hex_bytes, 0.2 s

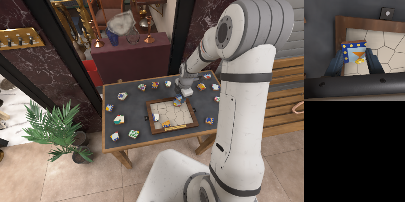R 167 675 465, 0 100 1, 36 1 -93, 42. Base. Head 26 57. Camera 739, 0 84 55, 100 0 0

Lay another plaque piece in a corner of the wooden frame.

89482482F7F47F0982AB8800800800800800
